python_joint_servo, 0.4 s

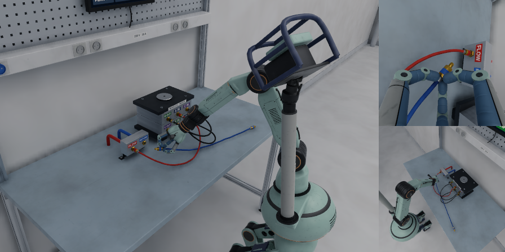R joints -13 15 112 71 16 -32, 538 202 93, 51 42 -75, 84 -43 33, 9, tips 0 -14 133, 10 6 128, -10 7 133. Torso joints 201. Base. Camera -280 1257 1009, 46 -73 -51, -83 -55 4
arm.servo_j([-0.227, 0.262, 1.950, 1.237, 0.284, -0.565])
arm.gripper.move(0.009)
arm.move_thumb(0.000, -0.014, 0.133)
arm.move_index(0.010, 0.006, 0.128)
arm.move_middle(-0.010, 0.007, 0.133)
torso.move(0.201)
base.move(0.000, 0.000, 0.000)

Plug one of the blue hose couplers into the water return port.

arm.servo_j([-0.304, 0.259, 2.002, 1.423, 0.033, -0.497])
arm.gripper.move(0.000)
arm.move_thumb(0.000, -0.008, 0.129)
arm.move_index(0.008, 0.004, 0.127)
arm.move_middle(-0.002, 0.001, 0.127)
